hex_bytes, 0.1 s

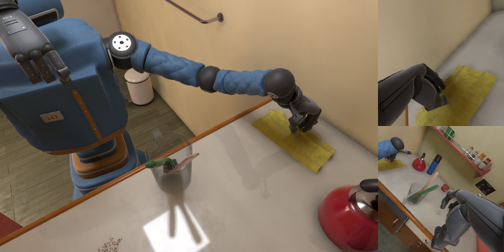R -295 288 406, 0 100 0, 68 0 -74, 28, tips 17 16 108, 27 77 109, 6 44 75, -13 40 66. L 309 558 484, 2 100 1, -95 3 -32, 15, tips 17 -31 124, 25 -62 125, 6 -62 125, -14 -63 121. Camera 602, -4 74 67, 100 5 0

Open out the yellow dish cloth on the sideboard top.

800800800800800800B4380080080080080080080080080080080080084C7FB8017F98077E2D77800800800800800800800800800800800800
